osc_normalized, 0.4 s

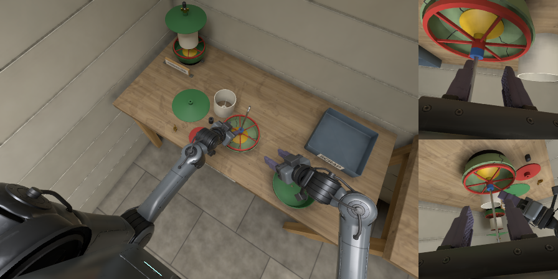R 499 -68 234, 35 61 -71, -87 50 0, 50. L 559 132 135, 72 -17 -68, 23 97 0, 46. Base. Camera 207 30 907, 31 20 -93, 54 -84 0

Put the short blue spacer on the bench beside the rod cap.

[0.000, 0.000, 0.000, 0.000, 0.000, 0.000, -0.06, -0.011, -0.113, -0.002, -0.002, -0.014, -0.028, 0.03, 0.000, 0.000, 0.000]
